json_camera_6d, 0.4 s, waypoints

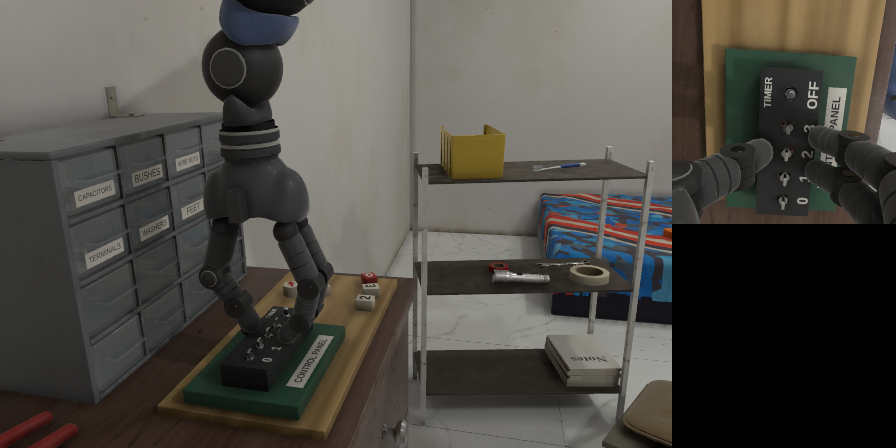R -76 102 611, 5 96 28, 96 3 -28, 28, tips 0 -21 176, 15 29 178, -15 29 178. Base. Camera 343, -4 -96 -28
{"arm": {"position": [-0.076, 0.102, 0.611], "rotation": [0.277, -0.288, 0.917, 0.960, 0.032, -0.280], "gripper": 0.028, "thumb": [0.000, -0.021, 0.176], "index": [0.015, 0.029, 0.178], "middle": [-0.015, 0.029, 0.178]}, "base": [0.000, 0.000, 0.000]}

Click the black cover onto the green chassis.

{"arm": {"position": [-0.060, 0.079, 0.635], "rotation": [0.062, -0.294, 0.954, 0.996, -0.041, -0.077], "gripper": 0.040, "thumb": [0.000, -0.033, 0.176], "index": [0.015, 0.030, 0.178], "middle": [-0.015, 0.030, 0.178]}, "base": [0.000, 0.000, 0.000]}
